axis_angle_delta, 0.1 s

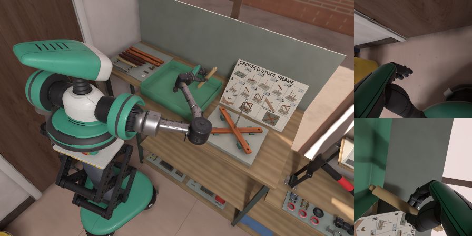R 579 -417 1053, 48 -76 -44, 88 42 23, 15, tips 15 31 124, 23 62 125, 5 62 125, -10 43 56, -22 41 51. L -5 333 321, 5 -47 -88, 40 -80 45, 96, tips 15 12 123, 21 -106 124, 4 -106 125, -13 -107 122, -28 -104 102. Base. Camera -445 -576 1829, 63 20 -75, 36 -93 6

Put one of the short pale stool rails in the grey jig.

right position: 0.0 0.2 0.1; gripper: 0.1; thumb: 0.3 3.4 -1.5; index: -0.2 -1.8 -0.7; middle: 0.0 -1.6 -0.8; ring: 0.0 -0.1 0.0; little: 0.0 0.0 0.0
left position: 0.0 0.0 0.0; rotation: -1.00 0.00 0.05 0.1
base: -2.5 -2.3 -5.2
